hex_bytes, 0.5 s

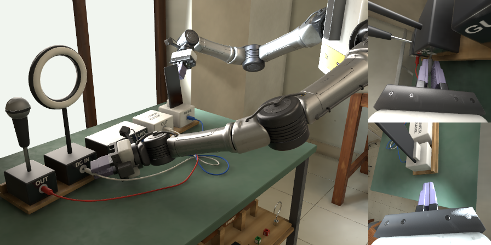R -15 380 1435, -18 65 -74, -86 26 43, 0. L -227 478 844, -95 25 -19, 20 95 26, 11. Base. Camera 529, 0 38 93, 100 0 0

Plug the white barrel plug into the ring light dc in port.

800800800800800800FFF8AB7FF85F7F38247F0FFF800800800
